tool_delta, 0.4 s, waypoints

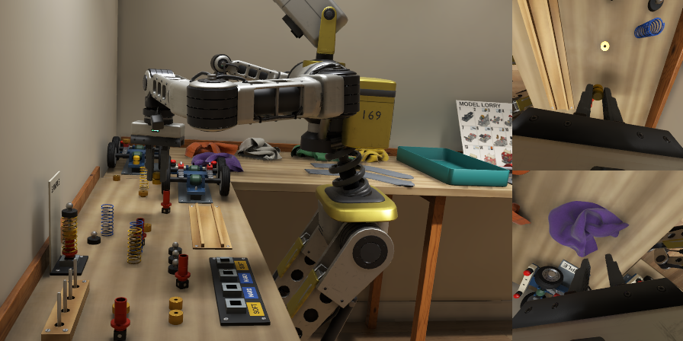R -115 234 1787, 0 100 0, 85 0 -53, 29. L -207 277 1182, 0 100 -1, -100 0 9, 19. Base. Camera 384, 1 21 98, 100 -7 0

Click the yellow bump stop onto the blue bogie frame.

R500500500 L346453506500500476482 B500500500
